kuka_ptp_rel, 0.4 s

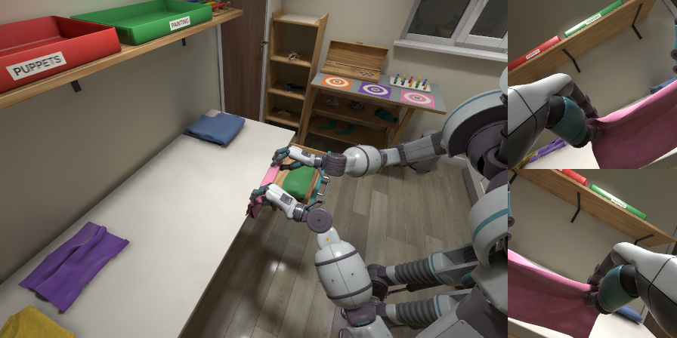R joints 30 43 -34 127 -30 -48 72, 680 -167 938, 74 10 -67, 67 -2 74, 2, tips 22 45 154, 31 68 156, 5 66 155. L joints 30 24 -34 125 -33 -49 56, 683 51 940, 74 -12 -66, -67 0 -74, 1, tips 22 -41 154, 31 -64 154, 6 -62 155. Torso joints 479. Base. Camera 488 614 1649, 26 -68 -68, -92 -39 4

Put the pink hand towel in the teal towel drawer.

R: PTP_REL {A1 -0.10, A2 0.07, A3 0.07, A4 0.08, A5 -0.04, A6 0.02, A7 0.07}
R: GRIP(0.0)
L: PTP_REL {A1 -0.02, A2 -0.03, A3 -0.04, A4 0.08, A5 -0.07, A6 -0.06, A7 -0.04}
L: GRIP(0.0)
SET_base({forward -5.6, left -70.4, turn_left 0.08})
